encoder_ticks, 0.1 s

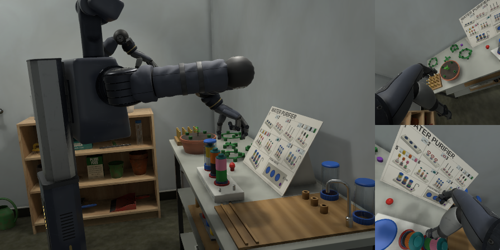R joints 96 35 -105 115 56 -92 114, 522 -144 197, 0 1 -100, 85 -52 0, 78, tips 14 0 125, 24 93 126, 6 93 126, -10 40 65, -22 39 59. L joints 93 89 -54 120 96 -90 23, 404 378 427, 0 0 -100, -98 18 0, 96, tips 15 12 123, 21 -106 124, 4 -106 125, -13 -107 122, -28 -104 102. Torso joints 711. Base. Camera -261 -1140 502, 50 85 -20, 86 -51 -5
3142,2445,858,3361,2681,997,3350,78,14,0,125,24,93,126,6,93,126,-10,40,65,-22,39,59,3110,3059,1438,3417,3142,1026,2311,96,15,12,123,21,-106,124,4,-106,125,-13,-107,122,-28,-104,102,711,0,0,2048

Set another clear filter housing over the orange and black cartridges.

3155,2546,830,3371,2654,1067,3270,79,15,0,124,23,93,126,6,93,126,-10,40,65,-21,39,60,3110,3058,1438,3417,3141,1025,2311,96,15,12,123,21,-106,124,4,-106,125,-13,-107,122,-28,-104,102,711,0,0,2048
